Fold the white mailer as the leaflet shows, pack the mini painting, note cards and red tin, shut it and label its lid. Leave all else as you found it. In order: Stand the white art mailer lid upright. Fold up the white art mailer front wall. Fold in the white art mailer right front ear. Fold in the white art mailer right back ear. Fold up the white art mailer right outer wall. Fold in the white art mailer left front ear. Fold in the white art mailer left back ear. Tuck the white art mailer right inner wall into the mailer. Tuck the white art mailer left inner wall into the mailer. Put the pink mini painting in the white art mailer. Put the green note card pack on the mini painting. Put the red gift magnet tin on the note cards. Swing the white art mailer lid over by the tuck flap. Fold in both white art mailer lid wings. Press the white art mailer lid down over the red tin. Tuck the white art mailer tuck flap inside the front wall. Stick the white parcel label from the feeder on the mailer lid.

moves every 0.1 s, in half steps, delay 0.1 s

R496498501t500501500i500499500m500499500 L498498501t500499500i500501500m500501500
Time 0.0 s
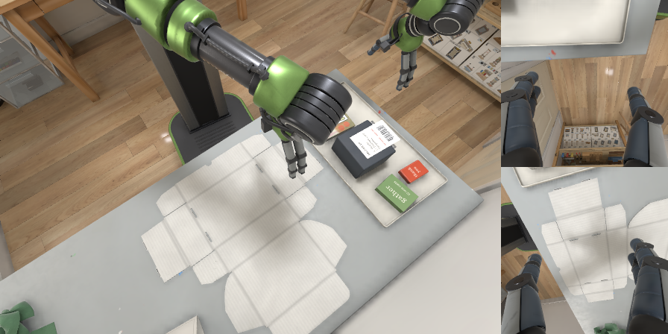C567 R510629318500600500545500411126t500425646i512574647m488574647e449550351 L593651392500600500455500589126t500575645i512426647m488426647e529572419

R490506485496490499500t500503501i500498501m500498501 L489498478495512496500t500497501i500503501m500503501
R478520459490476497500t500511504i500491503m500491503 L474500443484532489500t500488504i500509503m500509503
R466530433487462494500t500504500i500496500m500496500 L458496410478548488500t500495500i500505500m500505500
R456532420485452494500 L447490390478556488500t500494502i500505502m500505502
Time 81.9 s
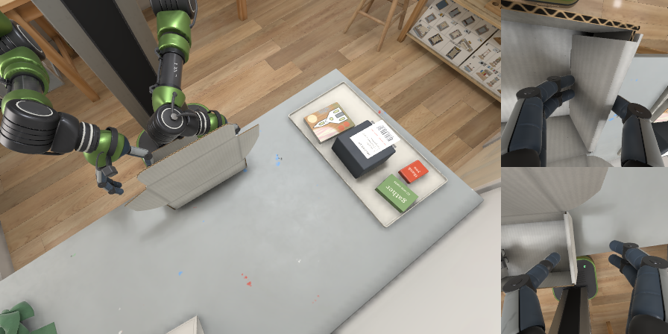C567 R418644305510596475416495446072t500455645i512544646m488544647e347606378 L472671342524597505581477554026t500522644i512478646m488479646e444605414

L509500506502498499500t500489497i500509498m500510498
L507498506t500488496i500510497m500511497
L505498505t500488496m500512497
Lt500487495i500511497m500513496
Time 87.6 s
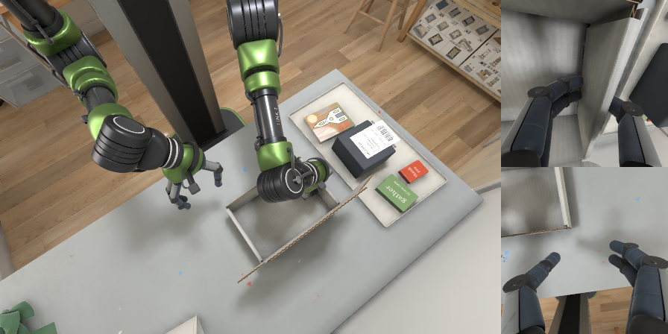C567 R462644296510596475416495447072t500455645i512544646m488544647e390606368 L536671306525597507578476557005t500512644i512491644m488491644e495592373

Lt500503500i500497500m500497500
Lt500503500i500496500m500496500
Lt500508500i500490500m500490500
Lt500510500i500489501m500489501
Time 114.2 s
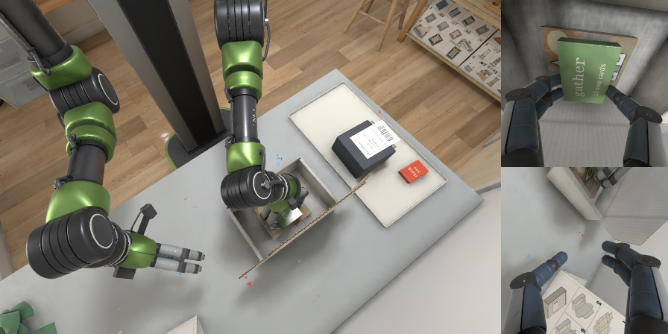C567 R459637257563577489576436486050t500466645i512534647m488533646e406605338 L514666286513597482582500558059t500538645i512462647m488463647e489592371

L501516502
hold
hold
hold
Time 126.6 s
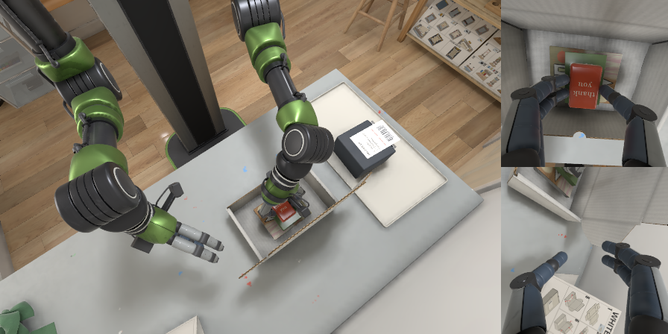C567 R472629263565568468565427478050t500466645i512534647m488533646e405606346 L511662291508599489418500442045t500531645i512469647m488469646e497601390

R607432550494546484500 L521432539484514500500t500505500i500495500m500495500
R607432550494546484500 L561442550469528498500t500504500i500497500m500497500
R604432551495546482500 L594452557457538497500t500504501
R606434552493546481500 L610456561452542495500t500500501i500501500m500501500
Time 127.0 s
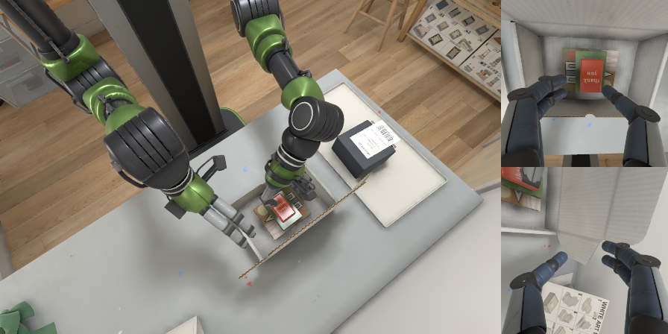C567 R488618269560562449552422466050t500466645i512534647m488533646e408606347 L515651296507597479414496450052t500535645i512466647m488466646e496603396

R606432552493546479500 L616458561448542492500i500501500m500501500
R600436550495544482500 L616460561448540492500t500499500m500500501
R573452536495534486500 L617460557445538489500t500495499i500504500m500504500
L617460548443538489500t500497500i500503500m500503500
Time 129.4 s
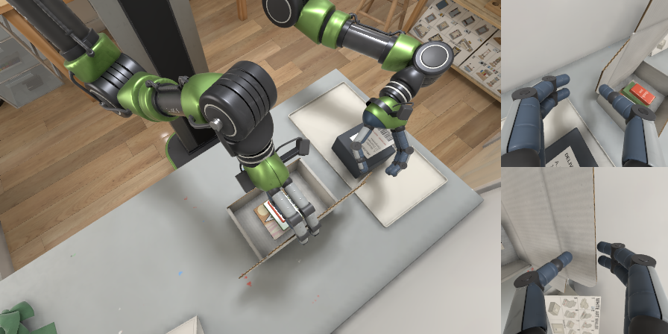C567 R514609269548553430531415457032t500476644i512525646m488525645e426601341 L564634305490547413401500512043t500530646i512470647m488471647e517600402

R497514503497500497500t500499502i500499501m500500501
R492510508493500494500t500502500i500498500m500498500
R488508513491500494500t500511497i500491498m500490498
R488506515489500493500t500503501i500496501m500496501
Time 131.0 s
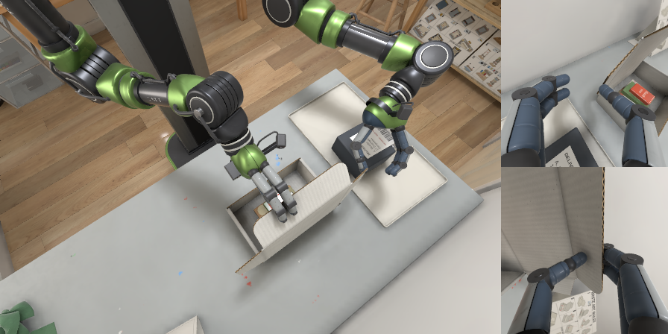C567 R509615277556517419510401486000t500495639i512511644m488512644e404607355 L564634305490547412401500512043t500530646i512470647m488471647e517600402

R488524513465500476500
R489526511466498478500t500515492i500479490m500480490
R491526510470498480500
R492528508474498482500
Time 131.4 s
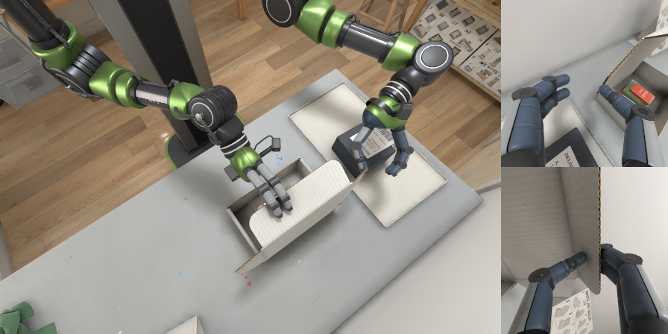C567 R508618279557495418497400504000t500495640i512510644m488510644e397607359 L564634305490547413401500512043t500530646i512470647m488471647e517600402

R492530506476500483500
R495532505479500486500
R495532503483500487500
R498532499484500489500
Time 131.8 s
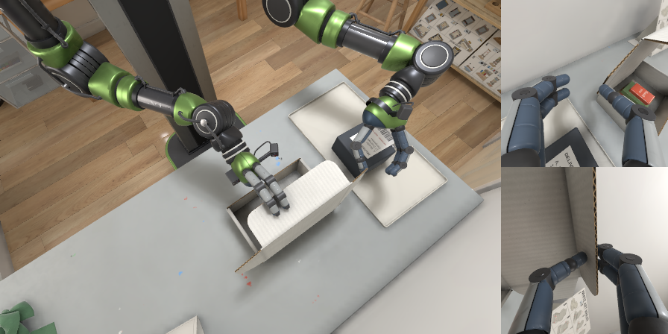C567 R507621279555479419488402517000t500496640i512510644m488510644e394607360 L564634305490547413401500512043t500530646i512470647m488471647e517600402

R501530498488500491500
R502530494491500494500
R502528494493500496500
R504526493
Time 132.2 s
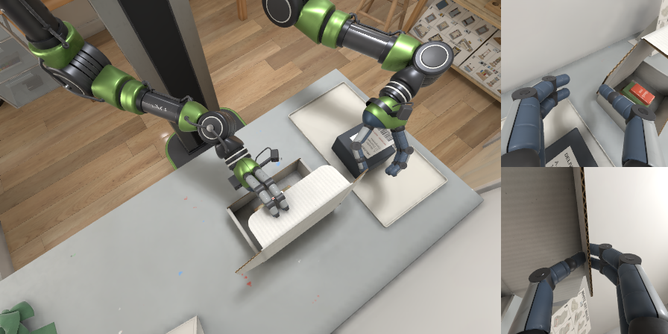C567 R507625279554471421483404524000t500495641i512509644m488509644e395607359 L564634305490547413401500512043t500530646i512470647m488471647e517600402

R505524491496500499500
R505522491
R505520489
R505518491t500513493i500486493m500487494
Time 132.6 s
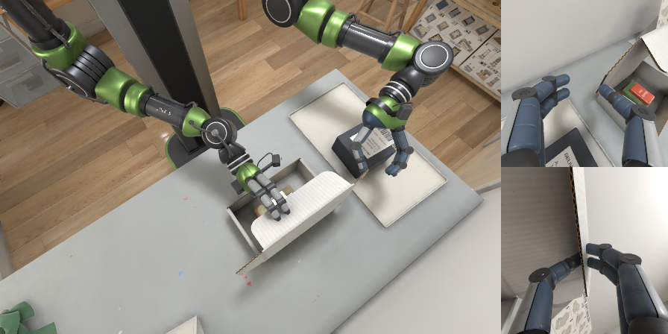C567 R508627278554468422482405526000t500494641i512509644m488509643e397607359 L564634305490547413401500512043t500530646i512470647m488471647e517600402

R502516492502500501500t500505498i500495498m500495498
Rt500500499i500501500m500501500
Rt500499499i500502500m500502500
Rt500498499i500501500m500501500
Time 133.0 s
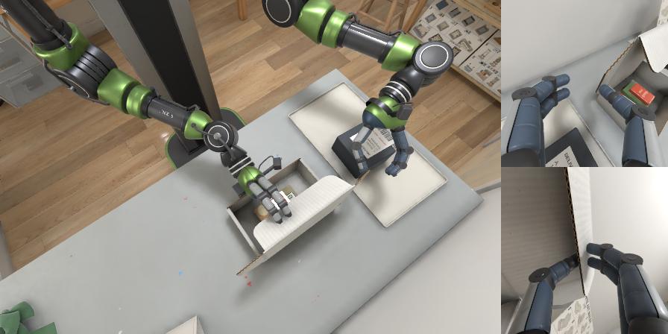C567 R509629277554468422482405526001t500493642i512512644m488512644e399607358 L564634305490547413401500512043t500530646i512470647m488471647e517600402

R498502499
R498500499t500496500i500501499m500501499
R498492501i500500499
R498486501t500494501i500501499m500502499
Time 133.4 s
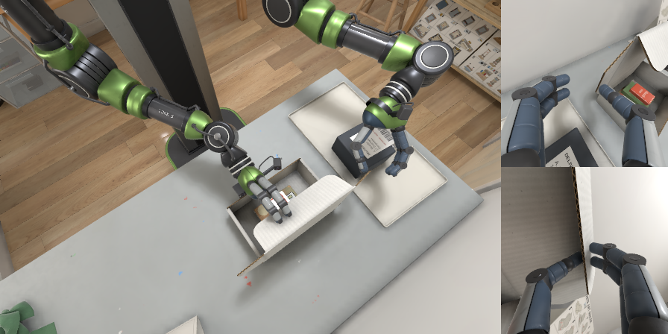C567 R509629277554469422482405526008t500490641i512516645m488516645e399607358 L564634305490547413401500512043t500530646i512470647m488471647e517600402

R497478503t500491502i500504500m500505500
R495474503t500489503i500507501m500508501
R494472507t500489503i500509501m500510502
R492470508t500491502i500510501m500510502
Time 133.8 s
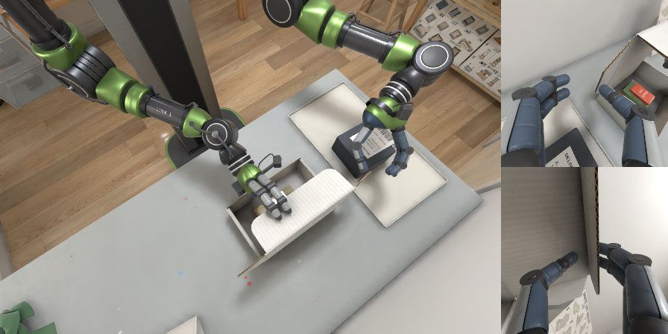C567 R509626277554469422482405525025t500481644i512522646m488523645e398607358 L564634305490547413401500512043t500530646i512470647m488471647e517600402

R488470513t500492501i500509500m500510501
R484470521t500494501i500508501m500504501
R472474534i500503501m500499500
R459476545i500498500
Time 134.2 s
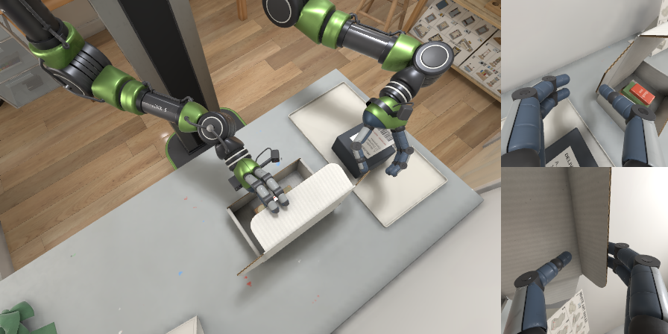C567 R507622279554469422482405525043t500472645i512533647m488532647e395607359 L564634305490547413401500512043t500530646i512470647m488471647e517600402

R442480555t500499500i500496500
R435484557t500499500
R449490544
R468494527
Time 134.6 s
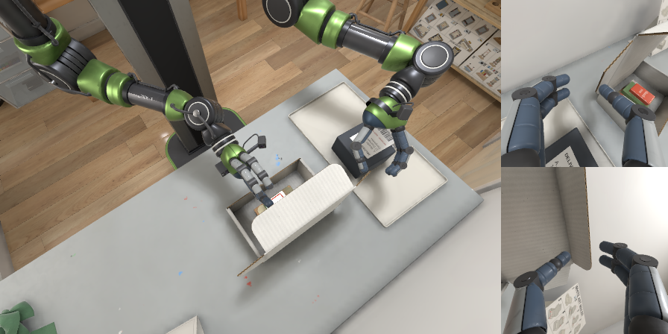C567 R499619287554469422483405525042t500470646i512530647m488529647e386606363 L564634305490547413401500512043t500530646i512470647m488471647e517600402

R487498511
hold
hold
hold
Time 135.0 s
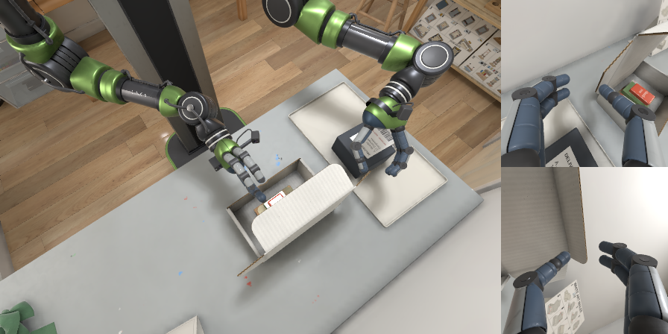C567 R497619289554469422482405525042t500470646i512529647m488529647e382606364 L564634305490547413401500512043t500530646i512470647m488471647e517600402

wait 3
R495500503
hold
hold
R498498501
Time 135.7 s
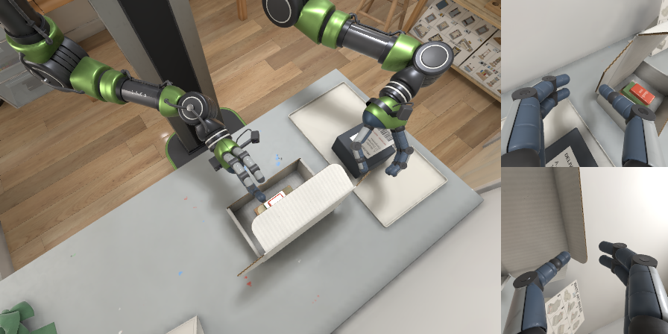C567 R496619289554469422482405526042t500470646i512529647m488529647e382606364 L564634305490547413401500512043t500530646i512470647m488471647e517600402

hold
hold
R477508485528502495500
R455520467556504490500
R439528450580504487500
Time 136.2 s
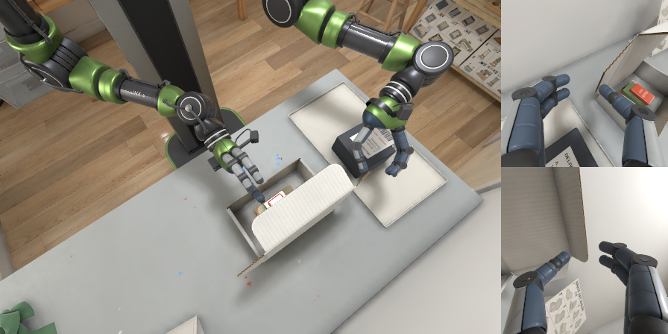C567 R495620288553473420482404520042t500470646i512529647m488529647e381606364 L564634305490547413401500512043t500530646i512470647m488471647e517600402

R437532441590502483500
R442530432593498478500
R450530426593494471500
R459524421590490466500
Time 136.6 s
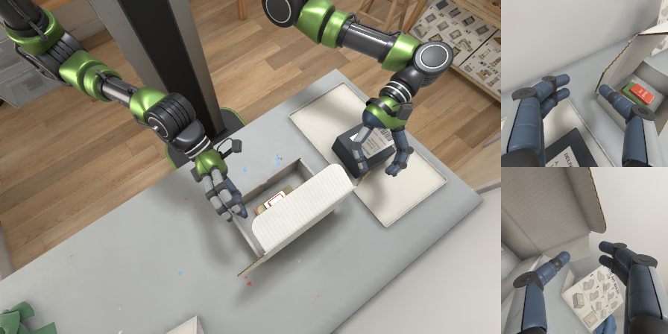C567 R485626278551509414474407475042t500470646i512529647m488529647e380605369 L564634305490547412401500512043t500530646i512470647m488471647e517600402

R466520418589486462500
R472514414588480460500
R475512410586476459500
R479510409583470460500
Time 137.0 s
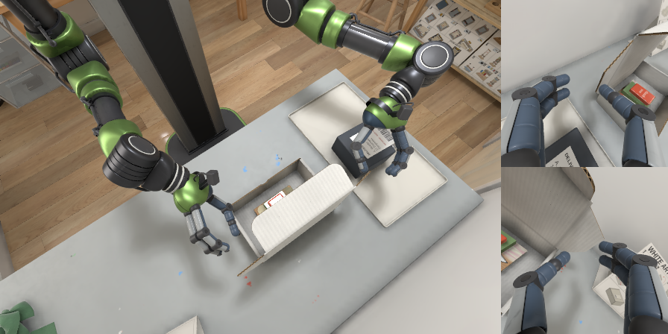C567 R480631265561538430463436433042t500470646i512529647m488529647e391607367 L564634305490547413401500512043t500530646i512470647m488471647e517600402

R485510409583466462500
R494510409580464464500
R503508414575464467500
R505502437556472476500
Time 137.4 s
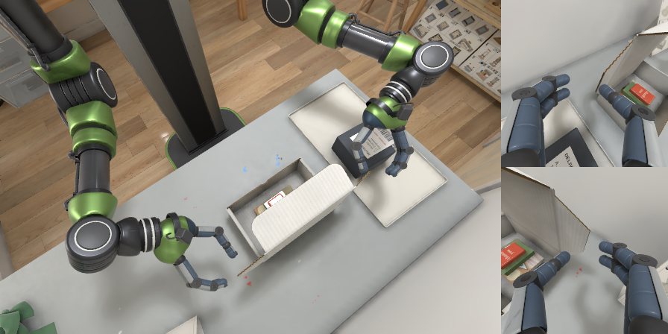C567 R479634252579548462468479408042t500470646i512529647m488529647e403606343 L564634305490547413401500512043t500530646i512470647m488471647e517600402

R502498463
hold
hold
hold
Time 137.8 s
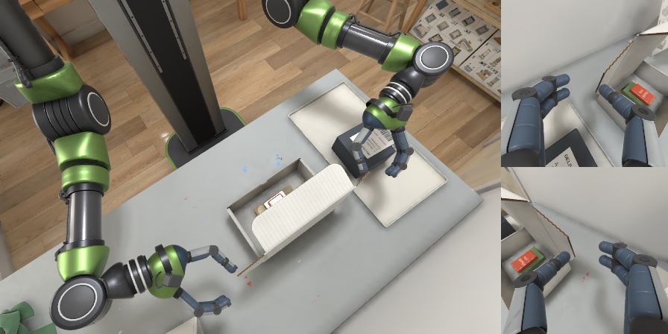C567 R480635245586547479477499403042t500470646i512529647m488529647e406600324 L564634305490547413401500512043t500530646i512470647m488471647e517600402

hold
R514498510t500501500 L486500492t500499500i500501500m500501500
R526498519t500505499i500496499m500496499 L471500484t500495499i500504499m500504499
R538498529t500503500i500497500m500497500 L459500476500502500500t500497500m500503500
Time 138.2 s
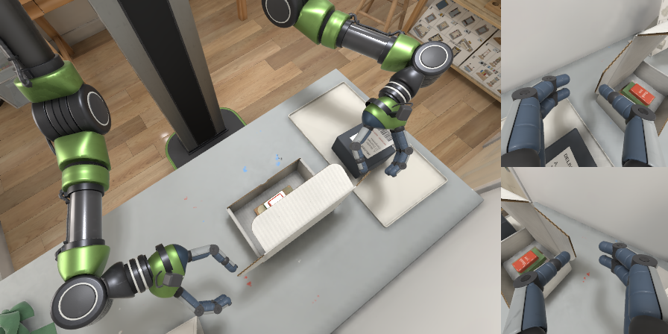C567 R481635246586547479477499403042t500470646i512529647m488529647e406600324 L563634305490547413401500512042t500530646i512471647m488471647e517600402

R541498534t500507498i500494499m500495499 L453498475t500493498i500507498m500506498
R541498534t500502500i500498500m500498500 L453496475t500498500i500503500m500503500
R537498531t500506499i500496499m500496499 L457498476t500494498i500505499m500505499
R531500525t500514496i500489497m500489497 L466500478t500499501i500501501m500501501
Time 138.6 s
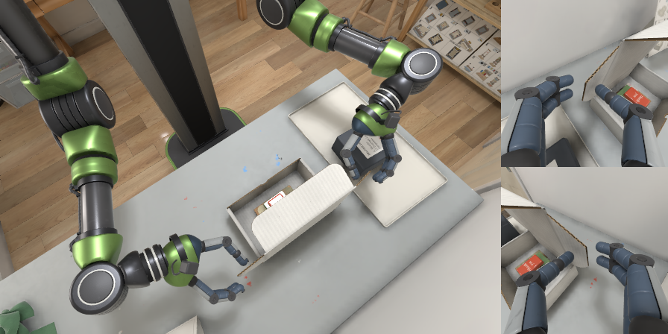C567 R487634251586547479477499403032t500476645i512525646m488525646e408601327 L556634300489547413401500512031t500524645i512476646m488476646e513601402

R522500518501502498500t500503501i500496501m500496501 L478500482500498500500t500496500i500503500m500503500
R515500512501504498500t500501501i500498501m500498501 L488498484500496500500t500487496i500510497m500510497
R509500511500506500500t500499503i500499502m500505502 L491498489500494500500t500497500i500504500m500504500
R505498512500508500500i500496500 L491498495498492499500t500498501i500503501m500503501
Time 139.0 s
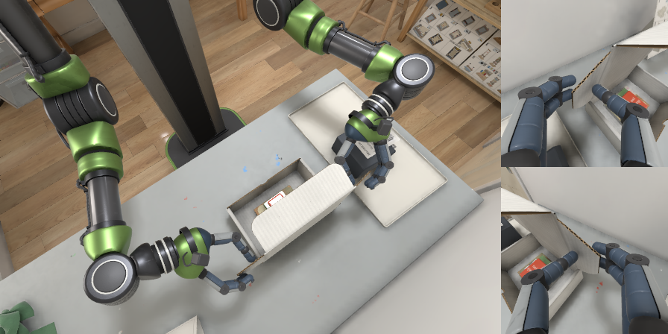C567 R491635253586547478476500403022t500481645i512520646m488520646e408602329 L553634297490548413401500511018t500516643i512482645m488482645e511602401

R502498515500510500500t500504499i500496499m500495499 L489498501498490499500t500501503i500501502m500501502
R500498516500514500500t500503500i500497500m500496500 L488498505500486500500i500503501m500503501
R497500518500516500500t500505500i500496500m500499500 L485498508500484500500t500497501i500505500m500505500
R497498520501522502500m500502501 L483498510502480501500t500495500i500505500m500505500
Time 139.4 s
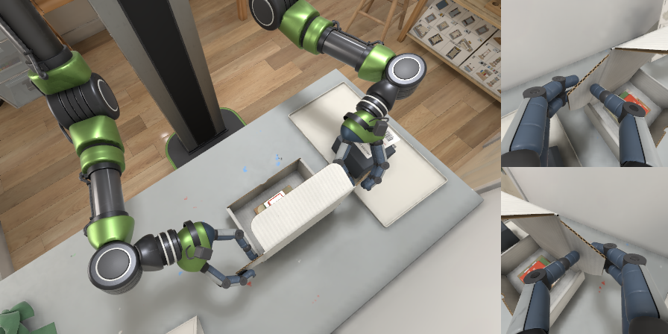C567 R491635255584547474470500405016t500485645i512516646m488520646e407603333 L552634297495548412400500506016t500516645i512484647m488484647e509603403

R496498522501526502500t500504500i500496500m500502500 L483498510502476501500t500495500i500505500m500505500
R498498522501530504500t500505500i500496500 L481498509504470499500t500499500i500505500m500500499
R498498522501532504500t500506497i500495498m500492497 L479498509506466500500t500501500i500505500m500500499
R500498523503538505500t500517491i500486494m500482494 L477498508506460502500i500505500
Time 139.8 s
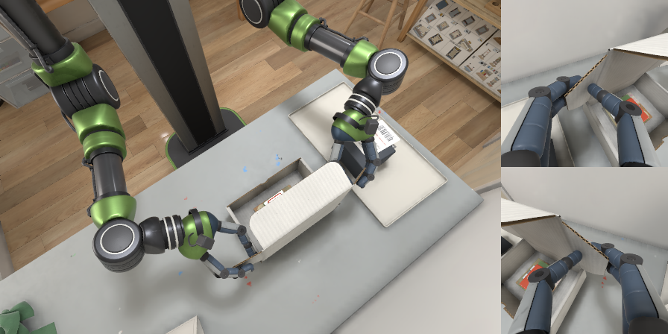C567 R491635258579549463457500410012t500489646i512514647m488523647e405605341 L549634298507549413400500492009t500513646i512489647m488484647e503605408

R502498523503546505500t500524485i500480490m500476491 L478498506506454502500i500505500
R505496526503550505500t500524485i500482491m500476490 L476498506506450502500t500493497i500504498m500506498
R506496524503554503500i500483491 L474498505504448501500t500481491i500512493m500515494
R508496525501552502500i500482491m500480491 L472498503502450501500t500472484i500519489m500523490
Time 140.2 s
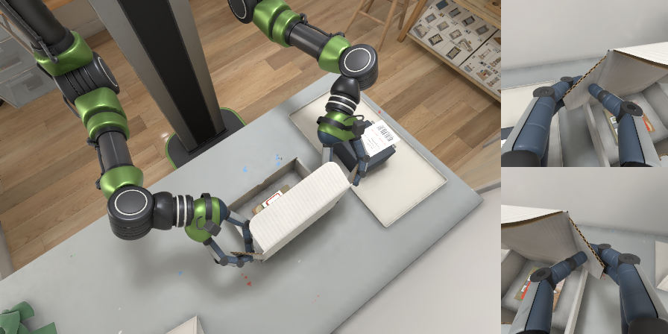C567 R491635261566553447438499422000t500496641i512508644m488515645e401607351 L547635299526553419405500469007t500513645i512494646m488484647e494607415

R510496523502548501500t500519489m500481492 L473498501500452500500t500473484i500519489m500525488
R512496524500544500500 L474496497500456500500t500476486i500519489
R513496522499540498500i500482491 L474496495498460499500i500520489m500521490
R515498521497530497500 L475496493496470499500
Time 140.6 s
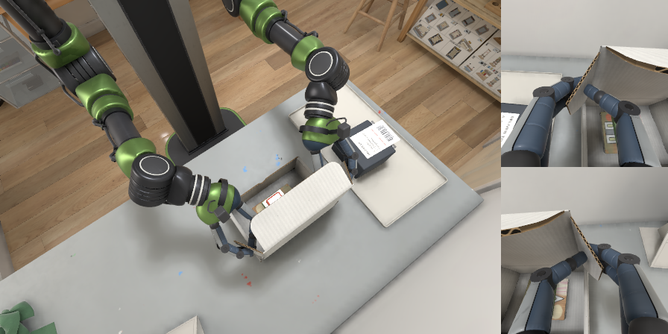C567 R492635264550554432420499440000t500496641i512508644m488514645e397607359 L543635299546554429416500446000t500507642i512495645m488489645e488607421

R518496519495520496500 L475496491494480498500t500479488
R518498517495510496500i500480490 L478498490495488496500
R516500517495504496500 L478498490495496496500i500522488m500518492
R505506520493494496500 L479504501493506494500
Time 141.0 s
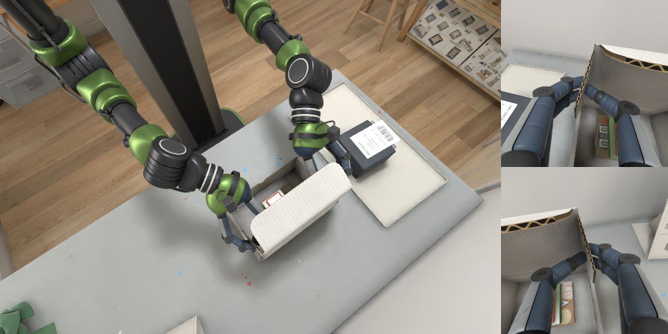C567 R494635266542552425413499450000t500496641i512509645m488511644e395607361 L541634298555552434423500436000t500507642i512494645m488491644e487607424

R493510525491484494500i500478489m500486494 L479510515491516494500i500523487m500515493
R481516530489478493500 L478518529489522493500
R476522535486474490500 L476522535486526490500
R475528537484472489500i500477488m500488495 L475528537482528489500
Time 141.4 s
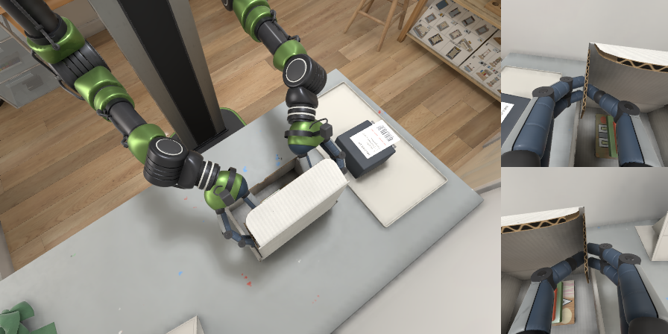C567 R493636269548547426416500445000t500496642i512510645m488510643e393607363 L538636300552547428419500441000t500507643i512494645m488493644e485607427

R475536537481472487500 L475536537480528488500
R476540535479472484500 L476542535478528488500
R478546534478474482500 L477546533476524487500
R480550530480478482500 L479550532475522487500
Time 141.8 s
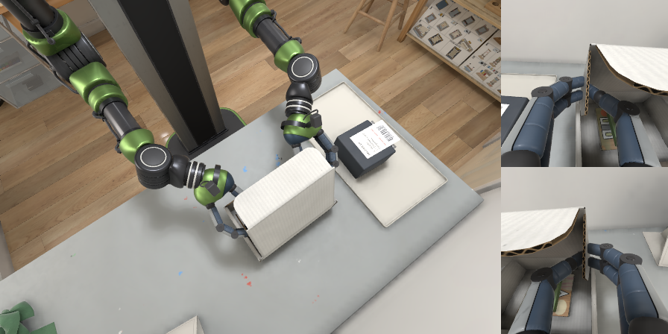C567 R489640274561535429424500435000t500496642i512510644m488510644e390606368 L535639305544535417412500453000t500507643i512494644m488493644e482606432

R482552526480482482500 L482552526476518489500
R486552521482484483500 L486554521476516489500
R489550518484488483500 L489552518479512492500
R493536511489492487500 L495540511485508494500
